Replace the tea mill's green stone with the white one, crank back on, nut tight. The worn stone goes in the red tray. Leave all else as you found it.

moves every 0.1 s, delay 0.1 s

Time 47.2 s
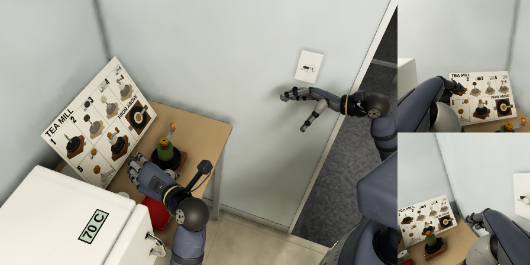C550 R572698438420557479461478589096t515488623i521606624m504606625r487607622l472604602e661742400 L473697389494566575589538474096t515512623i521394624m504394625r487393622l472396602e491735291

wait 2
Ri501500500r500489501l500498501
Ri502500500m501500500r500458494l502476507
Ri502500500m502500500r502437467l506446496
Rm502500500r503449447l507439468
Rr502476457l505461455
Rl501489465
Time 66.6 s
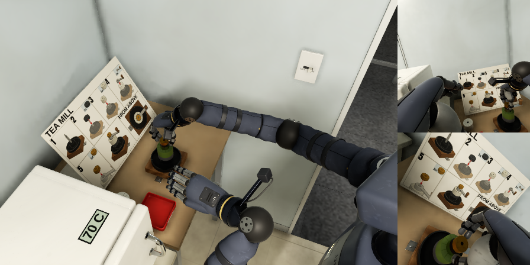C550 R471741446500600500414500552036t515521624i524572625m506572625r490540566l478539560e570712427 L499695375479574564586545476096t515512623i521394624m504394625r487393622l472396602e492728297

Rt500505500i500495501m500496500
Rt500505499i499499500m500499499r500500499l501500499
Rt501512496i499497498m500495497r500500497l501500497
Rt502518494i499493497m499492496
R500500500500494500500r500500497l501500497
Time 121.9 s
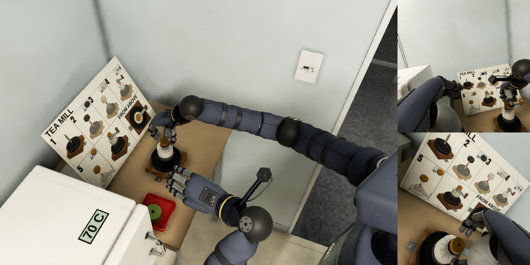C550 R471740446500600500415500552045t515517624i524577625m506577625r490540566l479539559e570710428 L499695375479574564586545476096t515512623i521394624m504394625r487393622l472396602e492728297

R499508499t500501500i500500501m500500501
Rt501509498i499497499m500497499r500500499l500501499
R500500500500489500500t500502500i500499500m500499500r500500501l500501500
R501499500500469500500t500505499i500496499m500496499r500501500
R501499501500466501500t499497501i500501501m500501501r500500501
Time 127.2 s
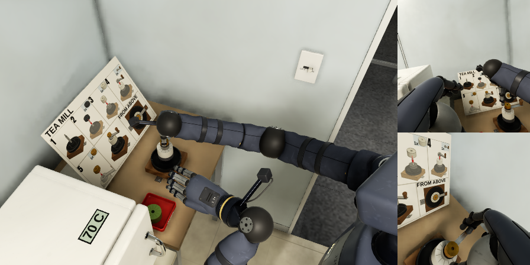C550 R473732446488599508501492600060t515509625i524584625m506584626r490540563l479539557e557708417 L499695375479574564586545476096t515512623i521394624m504394625r487393622l472396602e492728297

R531491502509493512500r500500502
R532491502509492512500l500500502
R532491501509492512500e548513522
R532491502509493512500
R524494501506494509500
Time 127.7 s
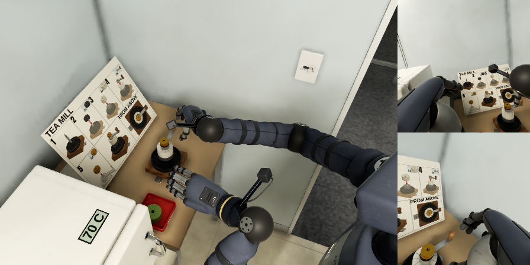C550 R488725447464591521491474596060t515509625i524584625m506584626r490540566l479539560e581718430 L499695375479574564586545476096t515512623i521394624m504394625r487393622l472396602e492729297

R511498500
hold
hold
hold
hold
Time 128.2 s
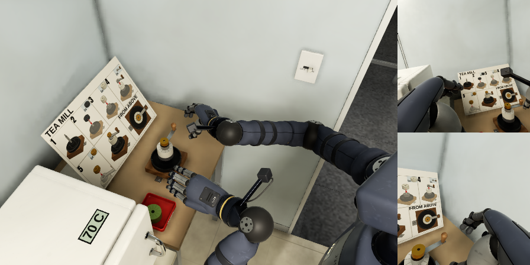C550 R493724447456586524488468594060t515509625i524584625m506584626r490540566l479539560e590720434 L499695375479574564586545476096t515512623i521394624m504394625r487393622l472396602e492729297

hold
hold
hold
hold
hold
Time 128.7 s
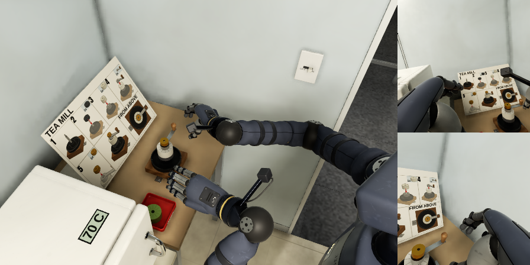C550 R493724447456587524488468594060t515509625i524584625m506584626r490540566l479539560e590720434 L499695375479574564586545476096t515512623i521394624m504394625r487393622l472396602e492729297

hold
hold
hold
hold
hold
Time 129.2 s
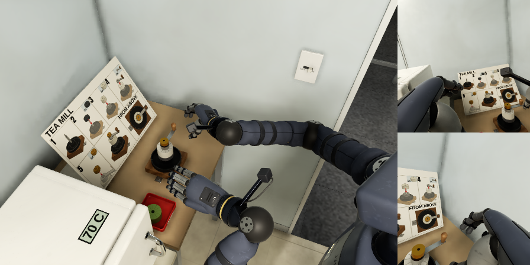C550 R493724447456587524488468594060t515509625i524584625m506584626r490540566l479539560e590720433 L499695375479574564586545476096t515512623i521394624m504394625r487393622l472396602e492729297

hold
hold
hold
hold
hold
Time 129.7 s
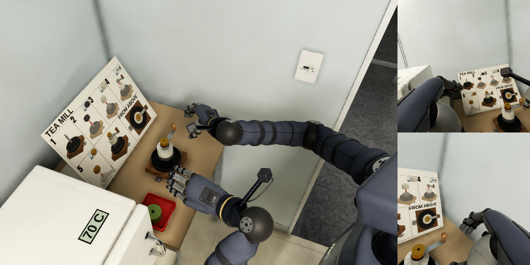C550 R493724447456587524488468594060t515509625i524584625m506584626r490540566l479539560e590720433 L499695375479574564586545476096t515512623i521394624m504394625r487393622l472396602e492729297

done
